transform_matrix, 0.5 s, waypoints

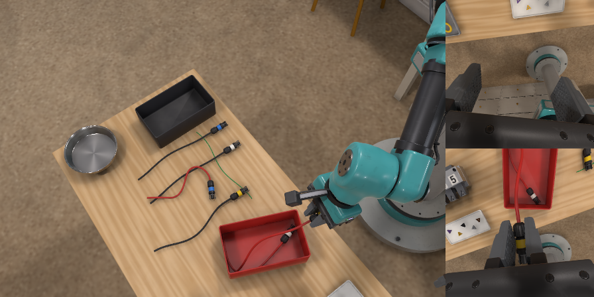R 708 210 219, 34 3 -94, 8 -100 0, 16. L 573 463 318, 0 0 -100, 0 -100 0, 94. Camera 944 425 1084, -10 -44 -89, -95 31 -5
right matrix: 0.937 0.082 0.341 0.708 0.076 -0.997 0.031 0.210 0.342 -0.003 -0.940 0.219; gripper: 0.016
left matrix: 1.000 0.000 0.001 0.573 0.000 -1.000 0.000 0.463 0.001 0.000 -1.000 0.318; gripper: 0.094

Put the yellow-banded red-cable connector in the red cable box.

right matrix: 0.981 -0.014 0.195 0.756 -0.021 -0.999 0.029 0.207 0.195 -0.033 -0.980 0.105; gripper: 0.000
left matrix: 1.000 0.000 0.000 0.573 0.000 -1.000 -0.001 0.464 0.000 0.001 -1.000 0.318
